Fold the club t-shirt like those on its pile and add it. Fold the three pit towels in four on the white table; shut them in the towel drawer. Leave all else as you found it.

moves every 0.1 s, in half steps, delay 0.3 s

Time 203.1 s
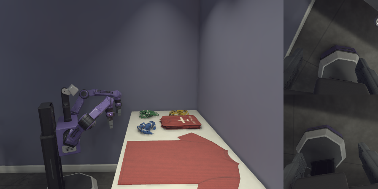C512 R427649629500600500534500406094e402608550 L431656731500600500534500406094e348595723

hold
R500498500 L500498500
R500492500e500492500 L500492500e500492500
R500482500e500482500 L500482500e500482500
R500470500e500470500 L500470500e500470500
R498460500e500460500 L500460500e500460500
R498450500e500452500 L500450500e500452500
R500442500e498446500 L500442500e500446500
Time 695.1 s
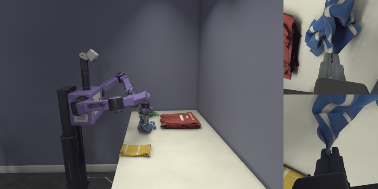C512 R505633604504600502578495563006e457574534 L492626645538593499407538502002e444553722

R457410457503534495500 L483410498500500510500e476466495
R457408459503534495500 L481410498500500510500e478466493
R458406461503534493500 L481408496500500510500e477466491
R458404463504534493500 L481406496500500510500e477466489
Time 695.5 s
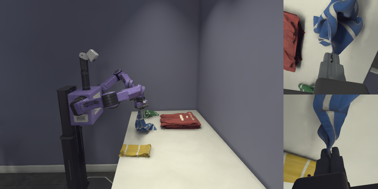C512 R498620597508600503588491547006e450565523 L490613645533594499406533502002e440548722

R459404467503530493500 L481406498e477466489
R460402470503524493500 L481404498e475466490
R463400474501518494500 L482404500e472466488
R463398476501516494500 L480402501e472466486
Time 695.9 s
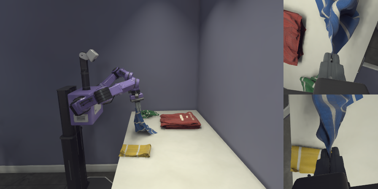C512 R491603590514599503595486527006e442556516 L486595644527596499404527502002e436542721

R464398478501516494500 L479402499e472466484
R466398477501518494500 L479402499e471466482
R466398479500518492500 L477402499e471466480
R467398481500516492500 L477400499e470466478
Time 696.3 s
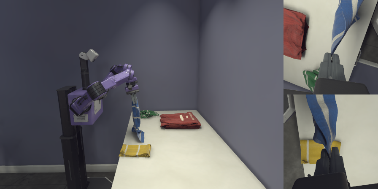C512 R484586585518598502597482516006e434548513 L483579644526596499404526502002e432536719

R467396483500516492500 L475400500e470466476
R470400485501516494500 L475404500e471468474
R475416490501514494500 L480420501
R482438494 L485442499
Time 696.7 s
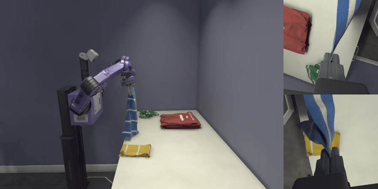C512 R479569582523597501597477506006e426541512 L479562644526596499404526502002e427531716

R491464496500506498500 L492466502
L498484500
hold
hold
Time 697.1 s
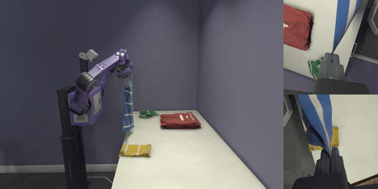C512 R474556580526597500597474499006e420535514 L476549644526596499404526502002e422526713

hold
hold
hold
hold
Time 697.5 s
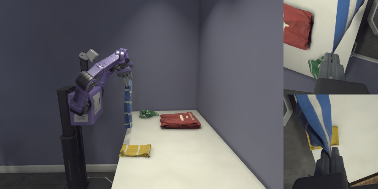C512 R474555580526597499597474498006e419533515 L476548644526597499404526502002e422525712

hold
hold
hold
hold
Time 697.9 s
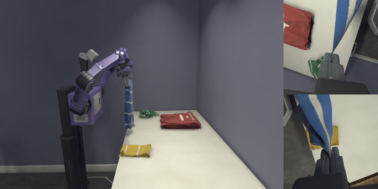C512 R474555580526597499597474498006e419533515 L476548644526596499404526502002e422525712

hold
hold
hold
hold
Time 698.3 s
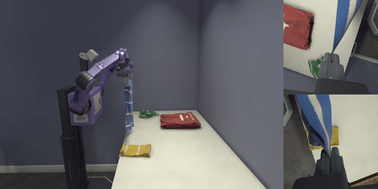C512 R474555580526597499597474498006e419533515 L476548644526596499404526502002e422525712

hold
hold
hold
hold
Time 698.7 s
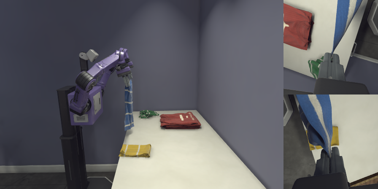C512 R474555580526597499597474498006e419533515 L476548644526596499404526502002e422525712

hold
hold
hold
hold
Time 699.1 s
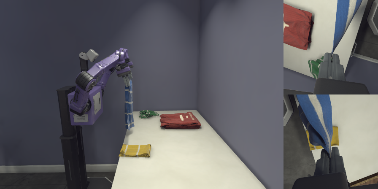C512 R474555580526597499597474498006e419533515 L476548644526596499404526502002e422525712

hold
hold
hold
hold
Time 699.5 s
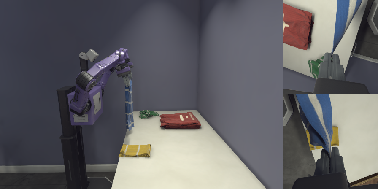C512 R474555580526597499597474498006e419533515 L476548644526596499404526502002e422525712

hold
hold
hold
hold
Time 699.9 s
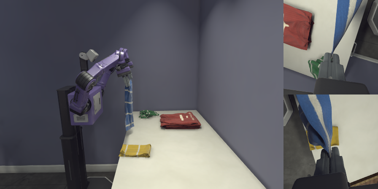C512 R474555580526597499597474498006e419533515 L476548644526596499404526502002e422525712

hold
hold
hold
hold
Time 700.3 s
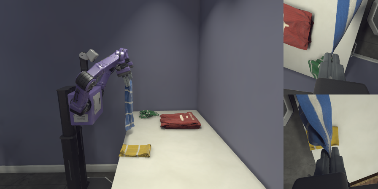C512 R474555580526597499597474498006e419533515 L476548644526596499404526502002e422525712

hold
hold
hold
hold
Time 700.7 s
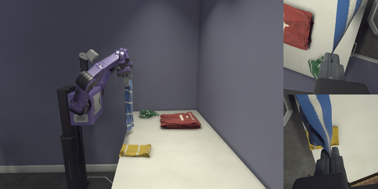C512 R474555580526597499597474498006e419533515 L476548644526596499404526502002e422525712

hold
hold
hold
hold
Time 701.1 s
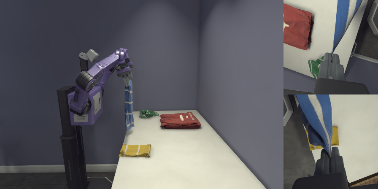C512 R474555580526597499597474498006e419533515 L476548644526596499404526502002e422525712

hold
hold
hold
hold
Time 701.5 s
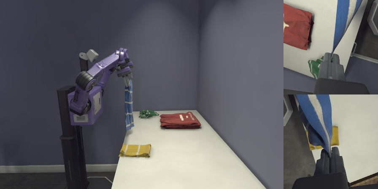C512 R474555580526597499597474498006e419533515 L476548644526596499404526502002e422525712

hold
hold
hold
hold
hold
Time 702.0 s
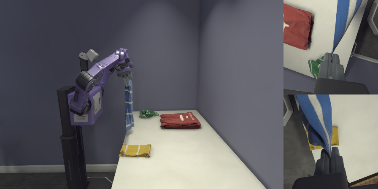C512 R474555580526597499597474498006e419533515 L476548644526596499404526502002e422525712

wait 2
R490500500496500501500 L490502502500498502500
R481502498492500502500 L480504503501498504500e502504508
R468502497487500505500 L466504504499500506500e503508514
R458504496481500507500 L458506506500500508500e500508516
R452504497480500509500 L454506507500500508500e491504514
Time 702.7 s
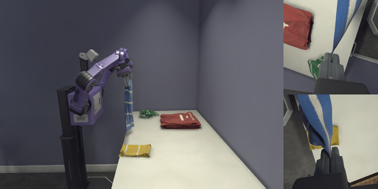C512 R474555580526597498597474498006e419533515 L475549644526597499403526502002e422525712

R450504496477500508500 L450508508502500508500e491506514
R452504495477500508500 L450506506502500508500e495508515
R453504495477500508500 L450506506500500508500e494506516
R462504495481502509500 L460506503500500508500e493504512
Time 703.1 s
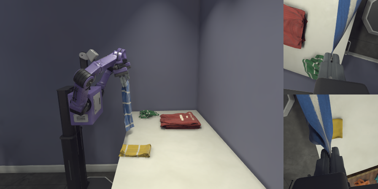C512 R467555579522597488597478500006e416530516 L469549645522598499402522501002e421526714

R470504497487502505500 L470504505
R483502498493500504500 L484502502501500504500
hold
R498500499 L498500499
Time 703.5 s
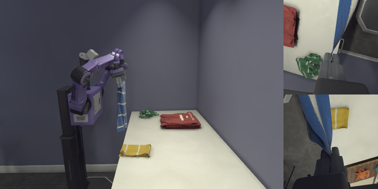C512 R460556578518596477598482502006e411526520 L461551646518598500402518502002e420527717

hold
hold
hold
hold
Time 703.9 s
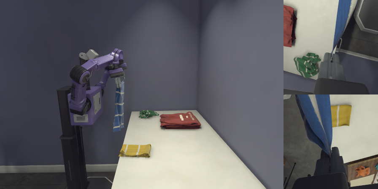C512 R458556578517595475599483503006e409525521 L460551646517599500401517502002e419527717

hold
hold
hold
hold
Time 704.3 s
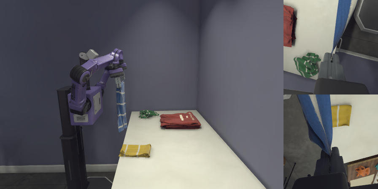C512 R458556578517595475599483503006e409525521 L459551646517599500401517502002e419527717

hold
hold
hold
hold
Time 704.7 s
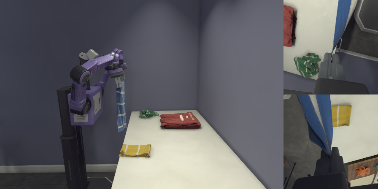C512 R458556578517595475599483503006e409525521 L460551646517599500401517502002e419527717

hold
hold
hold
hold
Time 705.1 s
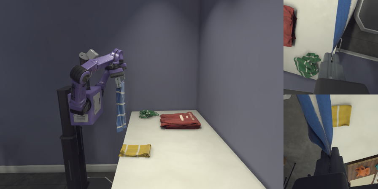C512 R458556578517595475599483503006e409525521 L460551646517599500401517502002e419527717

hold
hold
hold
hold
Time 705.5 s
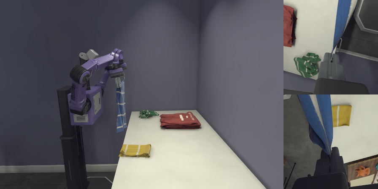C512 R458556578517595475599483503006e409525521 L460551646517599500401517502002e419527717

hold
hold
hold
hold
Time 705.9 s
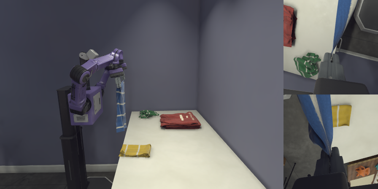C512 R458556578517595475599483503006e409525521 L460551646517599500401517502002e419527717

hold
hold
hold
hold
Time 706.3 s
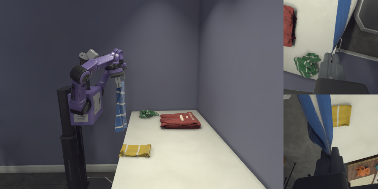C512 R458556578517595475599483503006e409525521 L460551646517599500401517502002e419527717

hold
hold
hold
hold
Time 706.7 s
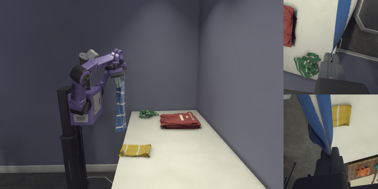C512 R458556578517595475599483503006e409525521 L460551646517599500401517502002e419527717

hold
hold
hold
hold
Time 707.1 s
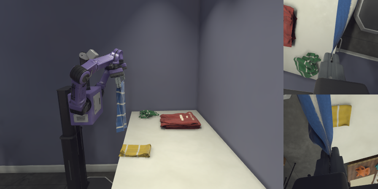C512 R458556578517595475599483503006e409525521 L460551646517599500401517502002e419527717

R484504502500502502500 L484504502500500502500e503504505
R467508502499502506500 L467508502499500506500e505510511
R449524502500504510500e493506487 L451524503500500510500e502514518
R443540503499504513500e502512481 L443542503499500513500
R455560502499504513500e515520478 L455560502501500512500
R475574500498504511500 L473574500501500512500
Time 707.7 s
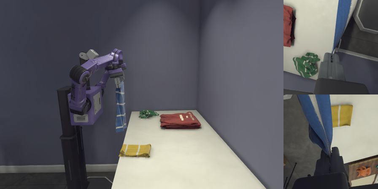C512 R456557578516595475599484503006e408525521 L458551646516599500401516502002e419528718

R490582500500504508500 L490582500
R498586499501502506500 L498586499499500506500
R500586500 L500586500
R498586500500500502500e539532481 L498584500e527532518
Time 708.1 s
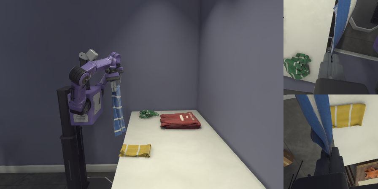C512 R449564579510596474599490501006e410527518 L450558646511599500401511502002e420531722

R498584500500500502500 L498584500500500502500
R502584500 L502584500
R512580499501500504500 L510582500499500504500
R522574499 L522574499
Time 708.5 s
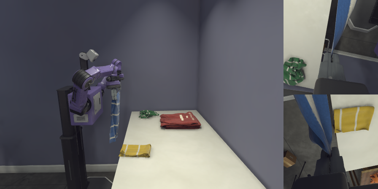C512 R448580578507596474600493499006e415532514 L450574646507600500400507502002e424536725

R543558500 L543558500
R562544500 L562544500
R576532498 L576532498
R580528497 L582528499
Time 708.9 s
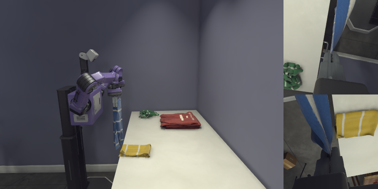C512 R449592578505596474600494499006e422537513 L450587646506600500400506501002e428541727

R582528497 L582528499
R582528497 L580528499
R582528497500500500500 L580528497500500500500
R582528497e541530517 L580528499
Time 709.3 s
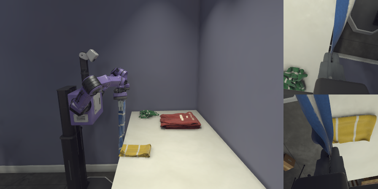C512 R461600578504596474600495499006e428540515 L462595646505600500400505502002e434544726

R582528497e542532519 L582528499
R582528497500500500500e540532519 L582528499500500500500
R580528497e538530522 L580528497
R580528497e539530524 L580530497
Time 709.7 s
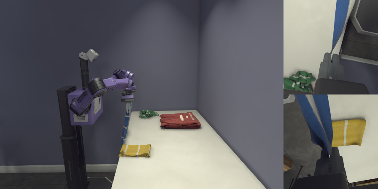C512 R474605578504596474600496499006e435544517 L476600646504600500400504502002e439547722

R580530497500500500500 L580530497500500500500
R580532499 L580532499500500502500e536528471
R580534497500502502500 L580534499e538532468
R580534497 L578534500500500502500
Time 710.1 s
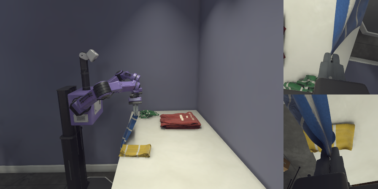C512 R486609577503596474600497499006e442549521 L487604645504600500400504502002e445550718

R578534498 L578534498500500502500
R578534498500500502500 L576536498
R576536498e534542539 L576536498500500502500
R574536499500500502500 L574538499
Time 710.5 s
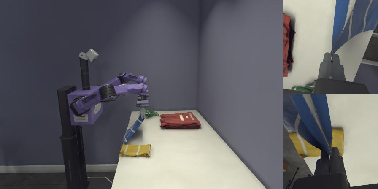C512 R501616577501597474600498498006e448555526 L502610645502600500400502502002e451555713

R562532500 L562532500499500502500
R545522500500500500500 L545524500
R525512500 L525512500
hold
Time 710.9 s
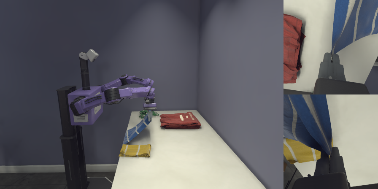C512 R514622577500597474600500498006e454561533 L515616645501600500400500502002e457560706

hold
hold
hold
hold
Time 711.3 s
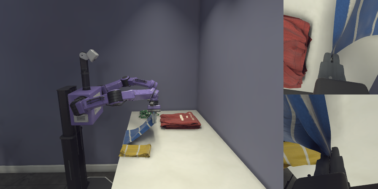C512 R520625577499597474600500498006e456564537 L521620645500600500400500502002e459562702

hold
hold
hold
hold
